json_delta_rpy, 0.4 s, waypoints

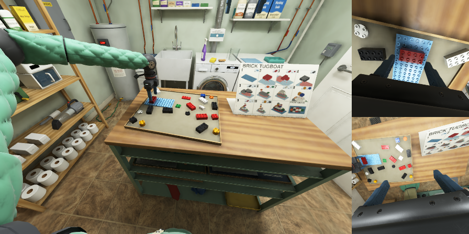R 788 -208 488, 0 0 -100, 0 -100 0, 110. L 824 214 63, 0 0 -100, 98 -17 0, 73. Camera 148 7 470, 75 6 -65, 8 -100 0

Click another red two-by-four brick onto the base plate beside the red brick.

{"right": {"position": {"x": 0.1, "y": -0.9, "z": -0.5}}, "left": {"position": {"x": -51.2, "y": -113.7, "z": 7.5}, "rotation": {"roll": 0.1, "pitch": 0.0, "yaw": -25.7}}}
